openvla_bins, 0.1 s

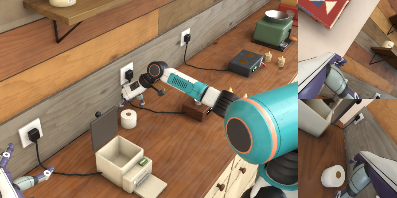R -84 34 1419, -14 64 75, -94 16 -31, 57, tips 15 -5 122, 15 99 120, 6 36 86, -9 31 78, -18 32 70. L -292 148 801, 31 -44 84, 88 47 -8, 93, tips 15 10 122, 21 -103 119, 4 -105 123, -13 -106 119, -28 -102 98. Camera 964, 3 -81 -59

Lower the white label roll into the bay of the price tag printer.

127 136 133 128 128 128 157 128 128 128 128 128 128 128 128 128 128 128 128 128 128 128 128 128 128 128 128 128 255 128 128 128 128 128 128 128 128 128 128 128 128 128 128 128
